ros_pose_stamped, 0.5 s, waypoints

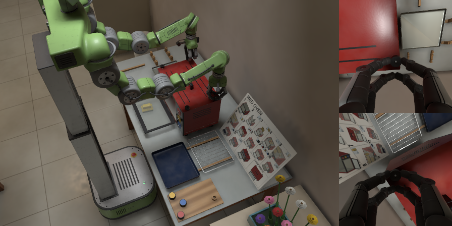R 625 -192 258, -1 0 -100, -90 44 0, 18, tips 19 -17 146, 18 17 146, -18 6 142, -18 -5 142. L 633 153 259, 0 0 -100, 11 99 0, 18, tips 18 18 146, 18 -17 146, -18 -7 142, -18 5 142. Base. Camera 30 -1133 1442, 21 60 -77, 93 -37 -5
right_pose: {position: {x: 0.6246, y: -0.1915, z: 0.2576}, orientation: {x: 0.530, y: -0.848, z: 0.001, w: 0.004}}
right_gripper: {position: 0.0178}
right_thumb: {thumb_x: 0.0186, thumb_y: -0.0166, thumb_z: 0.1462}
right_index: {index_x: 0.0184, index_y: 0.0172, index_z: 0.1463}
right_middle: {middle_x: -0.0184, middle_y: 0.0059, middle_z: 0.1422}
right_ring: {ring_x: -0.0184, ring_y: -0.0055, ring_z: 0.1423}
left_pose: {position: {x: 0.6334, y: 0.1532, z: 0.2586}, orientation: {x: 0.053, y: 0.999, z: 0.000, w: 0.001}}
left_gripper: {position: 0.0183}
left_thumb: {thumb_x: 0.0183, thumb_y: 0.0175, thumb_z: 0.1464}
left_index: {index_x: 0.0184, index_y: -0.0168, index_z: 0.1463}
left_middle: {middle_x: -0.0184, middle_y: -0.0065, middle_z: 0.1421}
left_ring: {ring_x: -0.0184, ring_y: 0.0049, ring_z: 0.1421}
base: {forward: 0.0000, left: 0.0000, turn_left: 0.000}

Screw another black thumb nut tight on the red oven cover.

right_pose: {position: {x: 0.6354, y: -0.2068, z: 0.2583}, orientation: {x: -0.021, y: -1.000, z: 0.003, w: 0.003}}
right_gripper: {position: 0.0039}
right_thumb: {thumb_x: 0.0188, thumb_y: -0.0074, thumb_z: 0.1432}
right_index: {index_x: 0.0184, index_y: 0.0022, index_z: 0.1411}
right_middle: {middle_x: -0.0184, middle_y: 0.0046, middle_z: 0.1419}
right_ring: {ring_x: -0.0184, ring_y: -0.0046, ring_z: 0.1420}
left_pose: {position: {x: 0.6211, y: 0.1386, z: 0.2593}, orientation: {x: 0.592, y: 0.806, z: -0.001, w: 0.001}}
left_gripper: {position: 0.0036}
left_thumb: {thumb_x: 0.0185, thumb_y: 0.0053, thumb_z: 0.1415}
left_index: {index_x: 0.0184, index_y: -0.0006, index_z: 0.1406}
left_middle: {middle_x: -0.0184, middle_y: -0.0033, middle_z: 0.1409}
left_ring: {ring_x: -0.0184, ring_y: 0.0015, ring_z: 0.1409}
base: {forward: -0.0001, left: -0.0001, turn_left: -0.001}
